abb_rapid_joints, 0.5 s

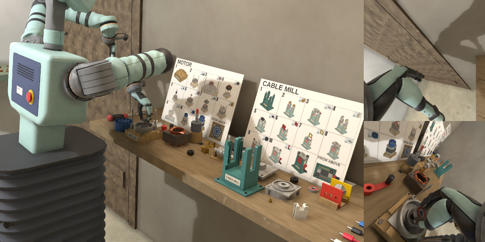R joints 104 14 -95 83 -133 134 -55, 423 3 82, 0 -1 -100, 3 -100 1, 26, tips 13 21 104, 18 59 106, 3 60 105. L joints 131 84 -116 114 -133 105 -106, 484 351 262, 0 0 -100, -56 -83 0, 81, tips 13 10 103, 18 -89 104, 3 -90 105. Torso joints 251. Base. Camera -538 -1286 612, 64 70 -32, 75 -66 6
T_ROB_R: MoveAbsJ [104.4,13.8,-95.0,82.6,-133.4,134.1,-54.6], vmax, fine, tool0;
T_ROB_R: g_MoveTo 25.7;
T_ROB_R: Set_thumb [12.5,21.1,104.3];
T_ROB_R: Set_index [18.1,59.0,105.7];
T_ROB_R: Set_middle [3.3,59.8,105.4];
T_ROB_L: MoveAbsJ [130.5,83.6,-116.1,114.4,-133.1,104.6,-106.4], vmax, fine, tool0;
T_ROB_L: g_MoveTo 80.6;
T_ROB_L: Set_thumb [12.8,10.4,103.3];
T_ROB_L: Set_index [17.8,-89.1,104.2];
T_ROB_L: Set_middle [3.4,-89.6,105.2];
Set_torso [251.4];
Set_base [0.0,0.0,0.0];

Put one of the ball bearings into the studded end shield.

T_ROB_R: MoveAbsJ [103.3,13.4,-95.0,82.4,-134.0,133.4,-53.7], vmax, fine, tool0;
T_ROB_R: g_MoveTo 10.7;
T_ROB_R: Set_thumb [13.6,30.2,102.2];
T_ROB_R: Set_index [17.7,52.6,104.5];
T_ROB_R: Set_middle [3.3,57.2,104.5];
T_ROB_L: MoveAbsJ [130.7,83.7,-116.1,114.4,-133.1,104.7,-106.6], vmax, fine, tool0;
T_ROB_L: Set_thumb [12.7,10.3,103.3];
T_ROB_L: Set_index [17.8,-89.0,104.3];
T_ROB_L: Set_middle [3.4,-89.5,105.2];
Set_base [0.1,0.1,0.0];
